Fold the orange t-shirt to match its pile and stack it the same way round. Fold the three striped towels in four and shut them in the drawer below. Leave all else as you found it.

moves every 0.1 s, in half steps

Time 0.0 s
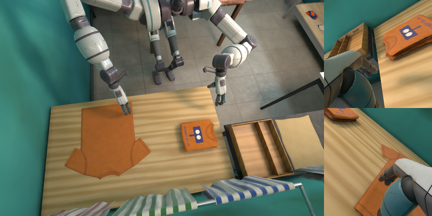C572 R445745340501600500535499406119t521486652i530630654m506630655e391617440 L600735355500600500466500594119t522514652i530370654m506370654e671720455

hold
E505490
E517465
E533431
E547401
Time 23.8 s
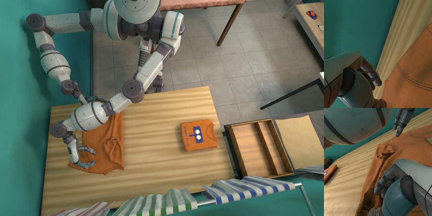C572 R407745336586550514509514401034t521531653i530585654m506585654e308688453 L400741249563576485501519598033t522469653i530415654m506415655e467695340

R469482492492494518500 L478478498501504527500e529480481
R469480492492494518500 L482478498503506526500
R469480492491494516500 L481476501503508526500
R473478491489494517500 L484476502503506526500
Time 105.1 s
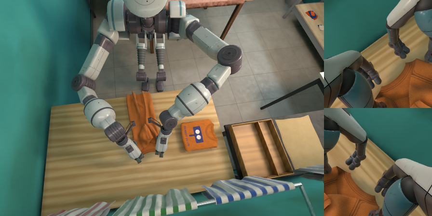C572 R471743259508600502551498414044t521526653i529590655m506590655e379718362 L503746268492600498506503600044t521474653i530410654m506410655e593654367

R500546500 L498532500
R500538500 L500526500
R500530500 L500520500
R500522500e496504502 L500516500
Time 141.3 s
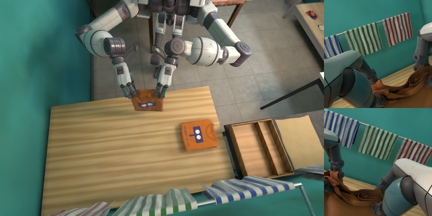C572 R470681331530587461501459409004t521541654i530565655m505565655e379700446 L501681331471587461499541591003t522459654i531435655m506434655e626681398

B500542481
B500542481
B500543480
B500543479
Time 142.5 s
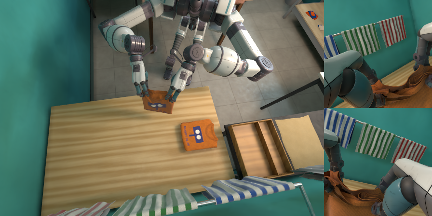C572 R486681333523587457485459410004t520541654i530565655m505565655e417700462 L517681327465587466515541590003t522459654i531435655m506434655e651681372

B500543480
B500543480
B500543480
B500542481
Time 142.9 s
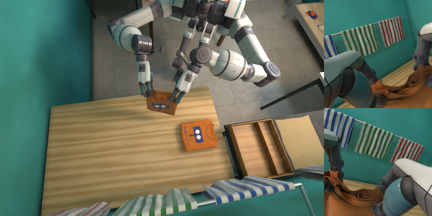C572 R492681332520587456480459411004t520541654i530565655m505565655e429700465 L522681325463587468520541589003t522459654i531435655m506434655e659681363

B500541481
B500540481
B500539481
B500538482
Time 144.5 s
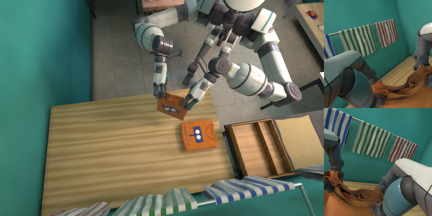C572 R509681330512587453466459415004t520541654i530565655m505566655e470700471 L537681317458587475535541584003t522459654i531435655m506434655e678681331

B500518492
B500516493
B500514494
B500512494
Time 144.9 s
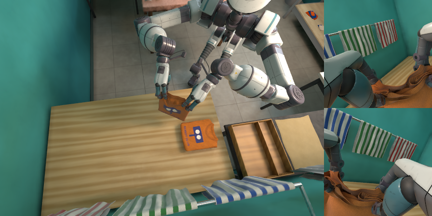C572 R511682329511587453464459416004t520541654i530565655m505566655e475700471 L539681316458587476536541584003t522459654i531435655m506434655e680681327

B500510495
B500508496
B500506497
hold
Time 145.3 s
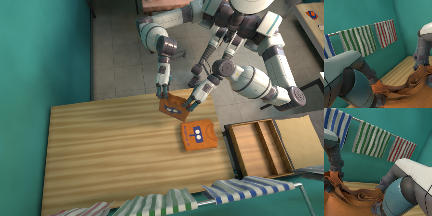C572 R512681329511587453463459417004t520541654i530565655m505566655e477700472 L540681316457587476537541583003t522459654i531435655m506434655e681681325

B500502499
hold
hold
hold
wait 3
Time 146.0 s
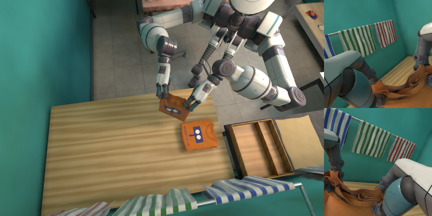C572 R512681329511587453463459417004t520541654i530565655m505566655e478700472 L540681316457587477538541583003t522459654i531435655m506434655e681681324

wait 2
R507500495500504500500 L501500493500504500500
R513502490500510500500 L504502483500510500500
R521504483500516500500 L507504471502514499500
R524504479502518499500 L510504466502518499500
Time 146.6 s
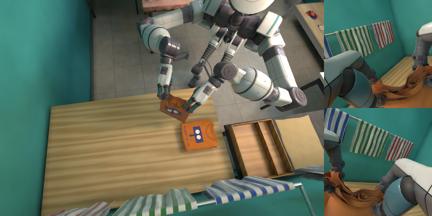C572 R514682327508587452458459419004t520541654i530565655m505566655e479700468 L540682313456588479542540581003t522459654i531435655m506434655e684682324

R525504477502520499500 L509504464502520499500
R524504479502520499500 L509506464500520500500
R526504479500520500500 L509506464500520500500
R526504479500520500500 L509504464502520499500
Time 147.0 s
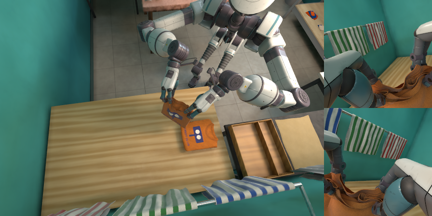C572 R518683323503588452447461425004t519541654i530565655m505566655e482699460 L542683306455588485553540575003t523459654i531435655m506435655e691685325

R528504478502520499500 L509502464502520499500
R526504479502520499500e519486451 L508504462502520499500e525500503
R525504477502520499500 L507506465502520499500
R526504479500520500500 L507504465502520499500
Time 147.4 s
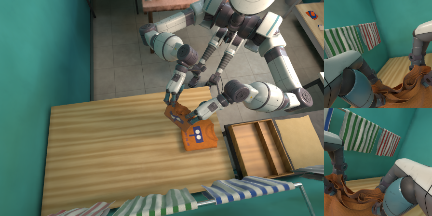C572 R523684319497588453437462433004t519541654i530565655m505566655e486698450 L544684299455589493564538567003t523459654i531435655m506435655e695685325

R526504479500520500500 L507502465501520502500
R526504479503520501500 L509504464501520502500
R527504476503520501500 L509506464502520499500
R527504476502520499500 L509506464502520499500
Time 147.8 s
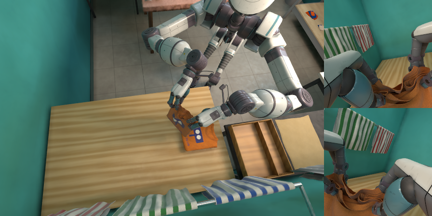C572 R528684314491588454428462442004t519541654i530565655m505566655e491696440 L545684292454589500572538558003t523459654i531435655m506435655e696686325

R523504477502522499500e531486450 L507504465502520499500
R524504479502520499500e532484452 L505504465502520499500
R526502479500520500500e534484451 L505502465500520500500
R528504478500520500500 L507504465500520500500
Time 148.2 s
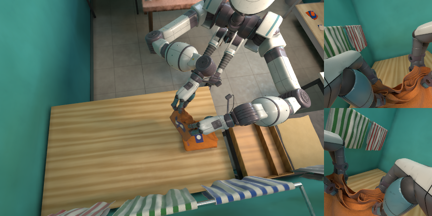C572 R533685310486589456420464452003t519541654i530565655m505566655e497694430 L547685285455589507580537547003t523459654i531435655m506435655e695688325

R527504476500520500500 L507504465502520499500
R525504477502520499500 L507506465501520497500
R523504477502520499500 L505506465501518497500
R526504479502520499500 L507504465502518499500
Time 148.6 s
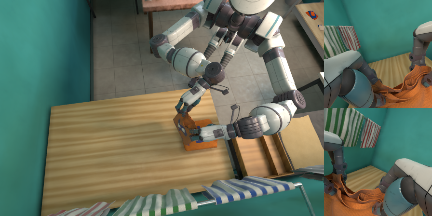C572 R538686305481589459414465463003t518541654i530565655m505566655e505693421 L548686278457590513586536536003t523459654i531435655m506435655e689690325

R526504479500520500500e541482457 L507502465502520499500
R527504476500520500500e540470460 L507504465499520498500
R525502477500520500500e534454467 L505504465499520498500
R524504479502520499500e535450468 L505504465501518497500
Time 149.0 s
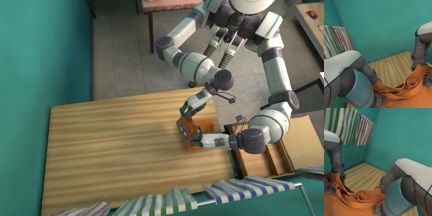C572 R543687301476590462409465476003t518541654i530565655m505566655e513687413 L550687272460590519591535524003t523459654i531435655m506435655e681690324

R519502483502516499500e531456474 L505502470502514499500
R514500488502512499500e525470481 L502500480500512500500
R508500492e513484490 L502502490
L501500497499502498500
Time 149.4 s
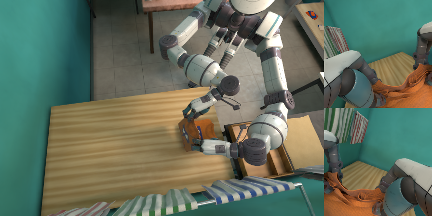C572 R546688298473590465407466483003t518542654i530565655m505566655e518680409 L551688267462590523592535516003t523459654i531435655m506435655e675689325

hold
L500498500
hold
Le504492498
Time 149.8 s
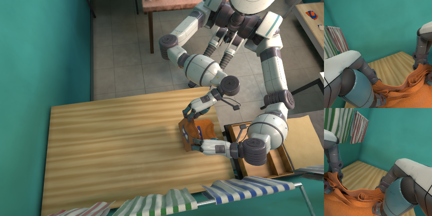C572 R546688298473590465407466483003t518542654i530565655m505566655e518680409 L551688267463590523592534517003t523459654i531435655m506435655e675689325

Le510478498
Le517468499
R501498502 Le517460499
Le517456499
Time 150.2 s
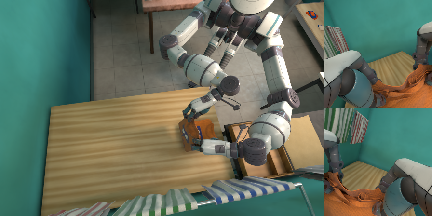C572 R546688298473590465407466483003t518542654i530565655m505566655e518680409 L550688267463590523593534516003t523459654i531435655m506435655e677683324

Le515458500
Le513454501
Le515456505
Le513456505
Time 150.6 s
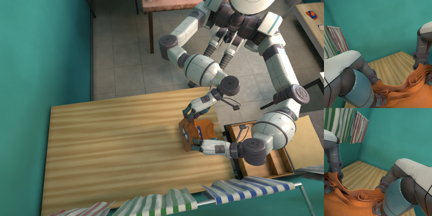C572 R546688298473590465407466483003t518542654i530565655m505566655e518681409 L550688267463590523593534517003t523459654i531435655m506435655e680674325

Le509460505
Le504458505
Le502466504
hold
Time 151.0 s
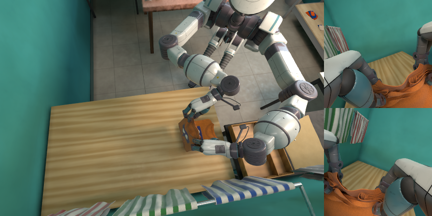C572 R546688298473590465407466483003t518542654i530565655m505566655e518681409 L551687267463590523592534517003t523459654i531435655m506435655e681666326

hold
hold
hold
hold
hold
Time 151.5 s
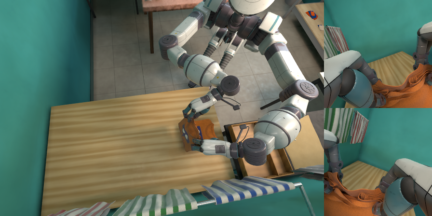C572 R546688298473590465407466483003t518542654i530565655m505566655e518681409 L550688267463590523593534517003t523459654i531435655m506435655e681666326

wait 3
R500510500e497494503 L502510499
R501520497e497490503 L502520499
R501530497e494486507 L503532497
R504534498e494480507 L504536498
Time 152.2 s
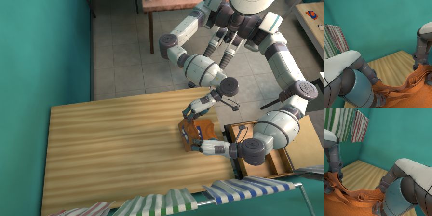C572 R546691298473590465408466483003t518542654i530565655m505566655e517679409 L551691267463590523592534517003t523459654i531435655m506435655e682668326

R506536500e494480507 L506540500
R509536501e499474503 L510538502
R514536503500500500500e501476502 L516534502
R519530505e503474501 L520532502
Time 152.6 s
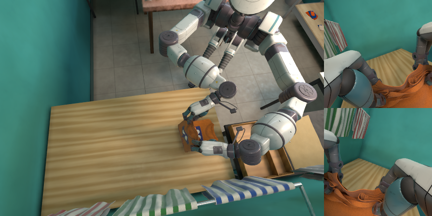C572 R547699298473590465408466483003t518542654i530565655m505566655e517674410 L553699267463590523592534517003t523459654i531435655m506435655e685671325

R526528505500500500500e509472496 L526530505
R529526503e512480493 L528528504
R530520505e514478492 L532520504501500502500
R533522506e517482489 L535520505
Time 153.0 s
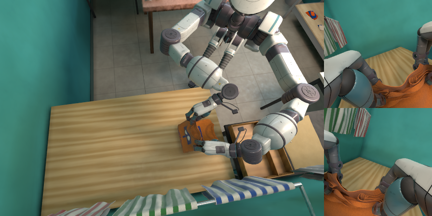C572 R553705299473590465408465483003t518542654i530565655m505566655e519670409 L558704268462590523592534517003t523459654i531435655m506435655e692674325

R535516505501500502500e521478487 L536518504
R539518506501500502500e524476486 L537518506
R537518506e523472488 L536518504499500503500
R535518505e520480490 L535520507
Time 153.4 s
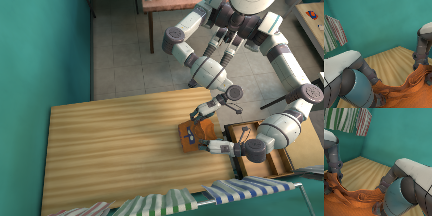C572 R560708300472589465408464483003t518542654i530565655m505566655e523665407 L565708269461589523592535517003t523459654i531435655m506435655e700676326

R533520506500500500500e520482490 L535522505
R532524504e521482489 L530524505
R530522505501500502500e523482488 L529522503
R533524506 L530524505
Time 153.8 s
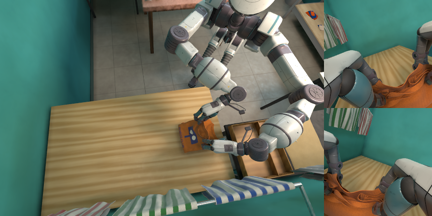C572 R567713301471589465408464483003t518542654i530565655m505566655e527662405 L571713270461589522592536517003t523459654i531435655m506435655e707679327

R530524505 L532524504501502502500
R530528505 L531528507
R529528503e524494486 L530528505
R530526505e529482486 L530528505500500500500
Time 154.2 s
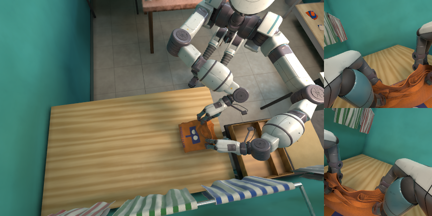C572 R573718302471589465408464483003t518542654i530565655m505566655e531664402 L578718271460589523592537516003t523459654i531435655m506435655e713682329

R528522506499500503500e527486487 L530526505
R528528506e521502487 L529526503
R528530504 L526530505e525512507
R525530503 L525530503501500502500e522510506
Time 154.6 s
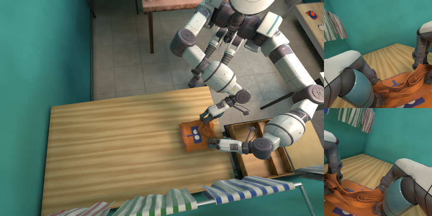C572 R578724303470589465409462483003t518542654i530565655m505566655e536663400 L584724272460589522591537516003t523459654i531435655m506435655e718685330

R527526502 L525524503
R526530506e510540487 L526530506
R526530505e505560487 L526530505
R525532503501500502500e505570487 L525532503
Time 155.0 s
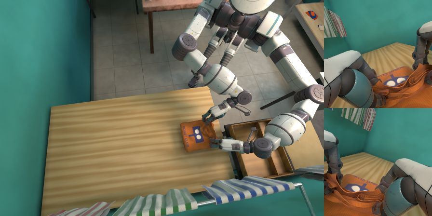C572 R584729304470589465409463483003t518542654i530565655m505566655e538669397 L589729273459588522591538517003t523459654i531435655m506435655e723687332

R525534503e508570488 L525532503
R526534505e511566489 L526532505
R523530503498502501500e515546489 L526530505499500503500
R521530504e516524491 L522532506
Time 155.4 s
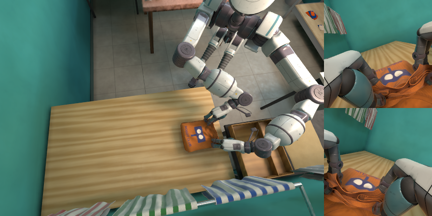C572 R589735305469589465409462483003t518542654i530565655m505566655e540682395 L593735274458588522591539517003t523459654i531435655m506435655e727690334

R519528503499500503500 L519528503
R513520501 L513520501
R507512501 L506510500
hold
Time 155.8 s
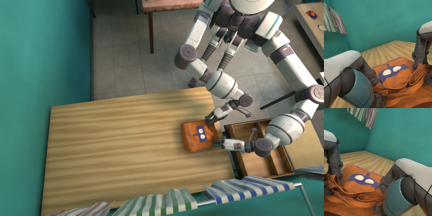C572 R591740305468588465410461484003t518542654i530565655m505566655e543684394 L596739274458588522590539517003t523459654i531435655m506435655e729692335

L500502500
hold
hold
R502502499t505518495i500489496m501494497 L502504499t500481494i498512495m500504497
R502504499t504507498i500501499m501503499 L502506499t499492497i499500499m500495499
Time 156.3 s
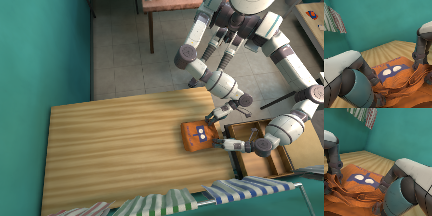C572 R591740305468588465410461484004t518541654i530565655m505566655e543684394 L596740274458588522590539516004t523459654i531435655m506435655e729692335

R502506499t503496499i500514500m501513499 L502506499t499504499i499486500m500486500
R502504499t503491499i499517499m501514499 L502504499t499509499i499483499m500485500
R502502499499500498500t502489500i499516499m501514500 L503502501501500497500t499510500i499483499m500485500
R503500501500500496500m500507500 L503500501i500490499m500492500
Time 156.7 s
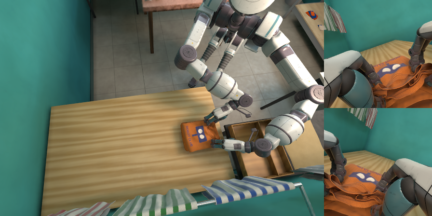C572 R592740305468588465409461484026t521534653i530581654m506581654e543684394 L597740274458588522591539517025t522464653i529419655m506419654e729692335

R503500501500500494500t500498500i500503500 L503498501500502496500t499505500i500497500m500497500
R504498500501500493500i501499500 L504498500500502494500t500504500i500501500m500501500
R509494501501500493500t500501500m500499500e500494500 L509494501501500493500
R516488502501500493500t500505500 L516490502501500493500t500501500i501500500m500499500
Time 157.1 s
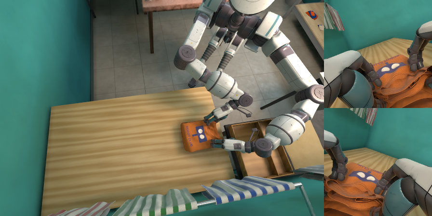C572 R593740305473590465408465483031t522532653i530584654m506584654e542685394 L598740274462590523592535516031t521468653i530416654m506416654e729691335

R523482503501500491500t501511498i500497499m500498499 L523482503502500490500t500494500i500502500m500501500
R526478505502500488500t501515496i499493498m500497499 L526478505503500486500t501487498i500506499m500503499
R526474505503500486500t501512497m500497499 L526472505503500486500t501483497i500509498m500505499
R526472505503500486500t500504499i500497500m500498500 L526470505503500486500t500504501i500498501m500500501
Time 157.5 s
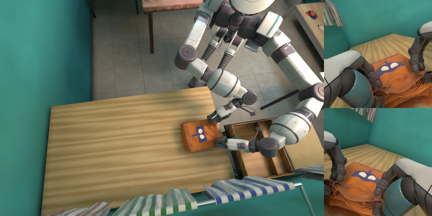C572 R598736306479592466405472483013t523546650i529578652m506581653e543684394 L603736275469592524595527517017t522457651i530422653m506419653e731687335

R525470503503500486500t499497501i500502501e502488499 L525468503501500487500t499510502i500495501m500498501e505468502
R522466502504500488500t499486503i500506502m500503501e502468499 L522466502503500486500e502466504
R514464503502500488500t499487503m500503501e501452502 L514464503502500488500e497470499
R508464503502500490500e499458503 L507464501502500490500
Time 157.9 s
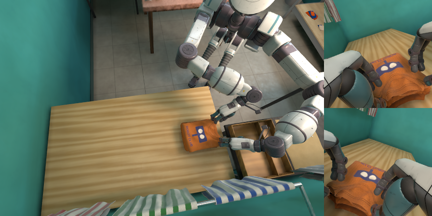C572 R603730307487594468403481483025t522536652i529582654m506582654e543679394 L608729276477594526597519518029t521467653i530417654m506417654e732681336

R503464501501500491500e494454507 L504464500501500491500
R502462499501500493500e497446508 L504464498501500493500
R502460499501500493500e497452508 L503462501501500493500
R504460500e500468504 L503460501501500493500
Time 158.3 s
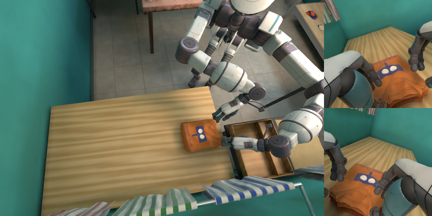C572 R604722307492595469402486483029t521533653i529583654m506583654e543670395 L609722276482595527597514518030t521467653i530417654m506417654e731676335

R503460501502500495500e497464508 L501460502501500493500
R500460500502500495500e501452508 L499458498500500494500
R500464500502500495500e497456510 L499466498500500496500e494486500
R500474500500500496500e499476507 L500474500e491488495
